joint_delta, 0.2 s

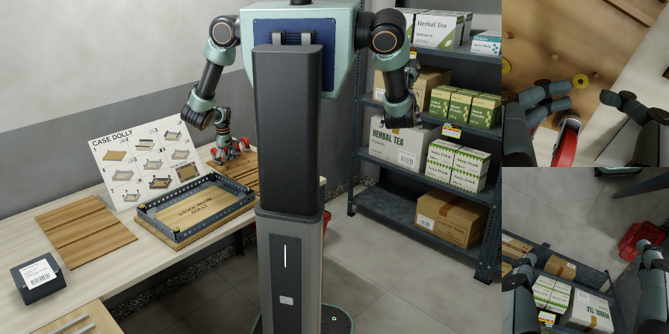R joints 20 10 90 10 -109 -90, 514 -300 221, 0 0 -100, 0 100 0, 126, tips 0 -75 146, 12 74 147, -12 74 147. L joints -5 27 78 29 -74 -17, 371 429 34, 0 0 -100, -98 19 0, 32, tips 0 25 130, 12 -24 131, -12 -24 131. Torso joints 917. Base. Camera -1195 -305 895, 83 32 -46, 34 -94 -6

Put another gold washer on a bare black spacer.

R501500499500500500500t500500500i500500500m500500500 L519479458482521485499t500499500i500500500m500500500 B500500500
